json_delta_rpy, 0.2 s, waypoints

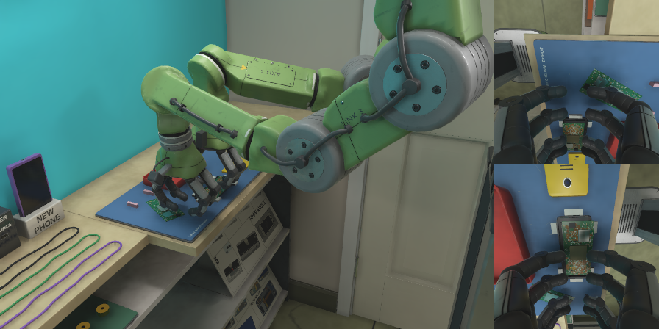R 451 -20 874, 0 8 -100, -100 0 0, 27, tips 18 -22 130, 18 21 130, -18 21 130, -18 -21 130. L 454 76 868, 0 -12 -99, 100 -1 0, 25, tips 18 21 131, 18 -21 131, -18 -20 131, -18 21 131. Camera 13 702 1325, 40 -81 -43, -90 -43 -2

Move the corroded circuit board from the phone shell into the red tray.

{"right": {"position": {"x": -2.3, "y": 3.2, "z": -10.9}, "rotation": {"roll": -1.3, "pitch": 0.2, "yaw": -0.4}, "thumb": {"thumb_x": 0.0, "thumb_y": 0.1, "thumb_z": 0.0}, "index": {"index_x": 0.0, "index_y": 0.3, "index_z": 0.1}, "middle": {"middle_x": 0.0, "middle_y": -0.1, "middle_z": 0.2}, "ring": {"ring_x": 0.0, "ring_y": -0.3, "ring_z": 0.1}}, "left": {"position": {"x": 0.1, "y": 0.2, "z": -0.1}, "index": {"index_x": 0.0, "index_y": -0.1, "index_z": 0.0}, "middle": {"middle_x": 0.0, "middle_y": 0.0, "middle_z": -0.1}, "ring": {"ring_x": 0.0, "ring_y": 0.1, "ring_z": 0.3}}}
